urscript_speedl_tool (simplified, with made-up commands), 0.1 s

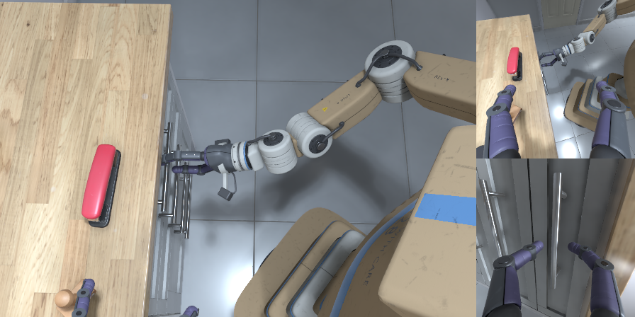R -155 917 289, -94 34 -1, -34 -94 1, 39, tips 0 -28 146, 0 28 146. L -145 637 8, 21 65 73, 97 -3 -24, 126, tips 0 75 146, 0 -74 147. Camera 1718, -1 95 31, 100 1 0

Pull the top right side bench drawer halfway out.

right: speedl(in_tool([-0.009, 0.009, 0.046, 0.00, 0.00, 0.00]), a=5)
right: rq_move(193)
right: set_thumb([0.000, 0.015, 0.002])
right: set_index([0.000, -0.025, 0.002])
left: speedl(in_tool([0.000, 0.000, 0.000, 0.00, 0.00, 0.00]), a=5)
left: rq_move(0)
left: set_thumb([0.000, 0.000, 0.000])
left: set_index([0.000, 0.000, 0.000])
